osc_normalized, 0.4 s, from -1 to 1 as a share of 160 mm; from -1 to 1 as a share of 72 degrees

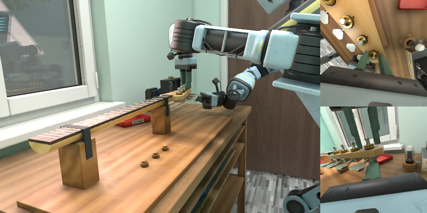R 567 -16 98, 71 70 10, 70 -72 1, 0. L 570 -12 157, -1 0 -100, 88 -48 0, 32. Base. Camera 8 975 286, 57 -80 -19, -82 -58 -5

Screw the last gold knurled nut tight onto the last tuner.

[0.000, 0.000, 0.000, 0.000, 0.000, 0.000, 1.00, -0.002, -0.002, 0.002, -0.001, -0.001, 0.659, 0.42, 0.000, 0.000, 0.000]
